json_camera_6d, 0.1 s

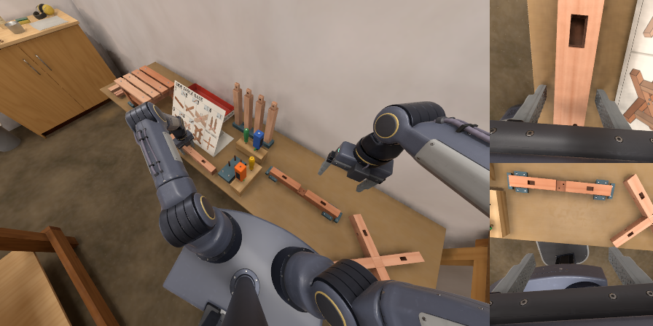R 277 46 473, 0 51 86, 87 42 -25, 100. L -353 -87 1017, 0 51 86, 66 -64 38, 66. Base. Camera 856, 0 -51 -86
{"right": {"position": [0.277, 0.046, 0.473], "rotation": [0.485, -0.751, 0.448, 0.874, 0.417, -0.247], "gripper": 0.100}, "left": {"position": [-0.353, -0.087, 1.017], "rotation": [-0.748, -0.573, 0.335, 0.664, -0.643, 0.382], "gripper": 0.066}, "base": [0.000, 0.000, 0.000]}

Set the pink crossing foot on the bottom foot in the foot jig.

{"right": {"position": [0.277, 0.046, 0.473], "rotation": [0.485, -0.751, 0.448, 0.874, 0.417, -0.247], "gripper": 0.100}, "left": {"position": [-0.353, -0.087, 1.016], "rotation": [-0.748, -0.573, 0.336, 0.664, -0.643, 0.382], "gripper": 0.026}, "base": [0.000, 0.000, 0.000]}
